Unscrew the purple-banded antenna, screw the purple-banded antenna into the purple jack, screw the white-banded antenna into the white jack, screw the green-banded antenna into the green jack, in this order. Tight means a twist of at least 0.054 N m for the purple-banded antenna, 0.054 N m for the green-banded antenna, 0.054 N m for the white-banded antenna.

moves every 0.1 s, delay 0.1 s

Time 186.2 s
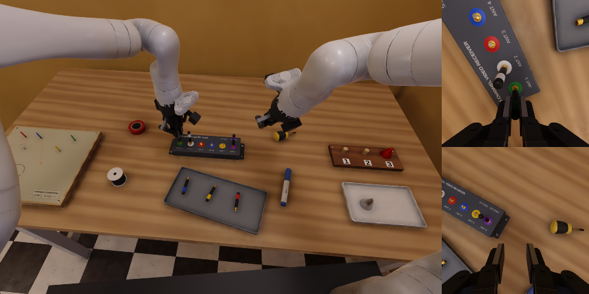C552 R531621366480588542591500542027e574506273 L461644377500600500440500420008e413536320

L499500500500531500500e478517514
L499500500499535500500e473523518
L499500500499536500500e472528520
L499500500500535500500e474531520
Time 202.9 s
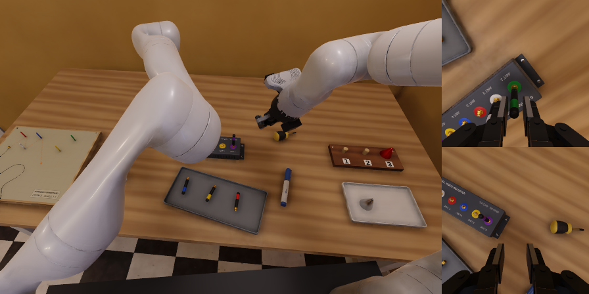C552 R531621366480588542591500542027e574506273 L461645377500600501424499565018e484554302

hold
L500500500500501500488
hold
L500500500
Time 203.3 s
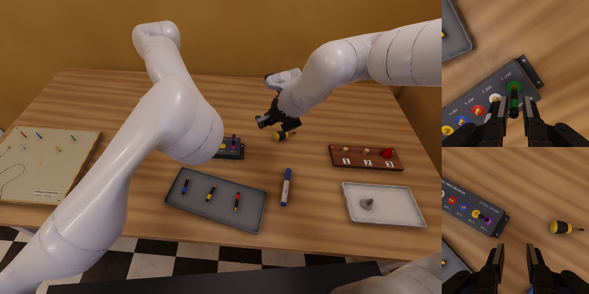C552 R531621366480588542591500542027e574506273 L460645377500600500423500564018e484555303

hold
hold
hold
hold
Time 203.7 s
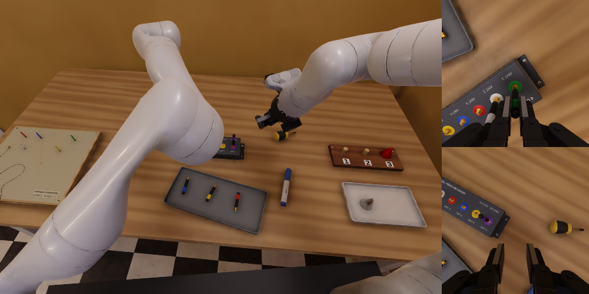C552 R531621366480588542591500542027e574506273 L461645377500600500423500564009e484555303

hold
L499500501500508500500e494492500
L499500501500522500500e482479499
L499500501500531500500e474471499
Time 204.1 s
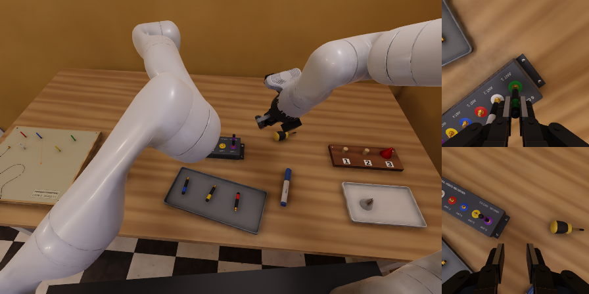C552 R531621366480588542591500542027e574506273 L461645377500600500430500572008e483554303

L498500501500535500500e469470500
L498501501500537500500e465471502
L498500501500537499500e462473503
L498500501500538499500e461477505
